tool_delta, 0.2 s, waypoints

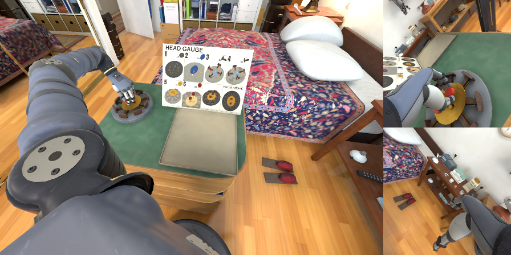R 476 260 163, 0 100 0, 97 0 23, 96, tips 15 -12 123, 21 106 124, 4 106 125, -13 107 122, -28 104 102. L -321 486 578, 0 100 0, -86 0 52, 19, tips 17 -29 125, 24 -63 125, 6 -62 126, -10 -43 56, -22 -42 51. Base. Camera 554, 0 77 64, 100 0 0

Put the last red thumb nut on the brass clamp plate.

R500500500 L501500498500500487504t500502500i500497500m500497500r500501500l500500500 B500500500
